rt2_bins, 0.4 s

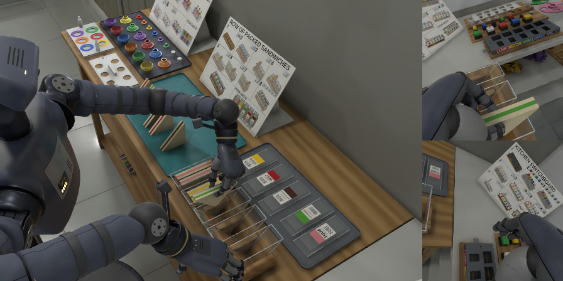R 492 -275 302, 0 0 -100, 100 0 0, 96, tips 15 -12 123, 21 106 124, 4 106 125, -13 107 122, -28 104 102. L 513 41 174, -37 -21 -91, -50 87 0, 6, tips 15 -32 124, 16 -62 125, 7 -45 63, -10 -43 56, -22 -42 51. Base. Camera 492 -704 1111, 1 71 -71, 100 -1 0

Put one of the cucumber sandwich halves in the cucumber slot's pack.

0 128 128 128 128 128 128 0 128 128 128 128 128 128 128 128 128 128 128 128 128 128 128 127 130 105 128 128 133 255 128 128 128 128 128 128 128 128 128 128 128 128 128 128 128 128 128 128
